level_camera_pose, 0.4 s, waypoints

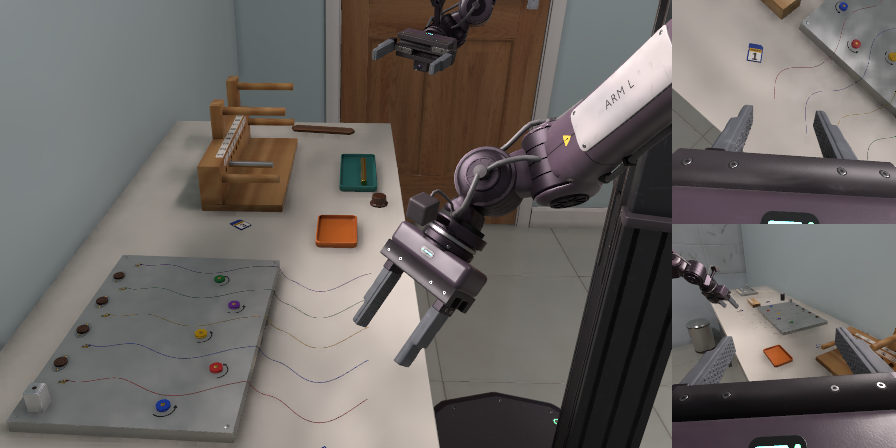R 133 288 1189, -52 7 -85, -85 -10 51, 110. L 57 447 562, -55 78 -30, -57 -9 81, 66. Base. Camera 1327, 0 48 88, 100 0 0
R533572547448507415415490551110 L514612390445578470443491581066 B500500500

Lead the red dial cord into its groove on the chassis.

L515617388451580467435491576066
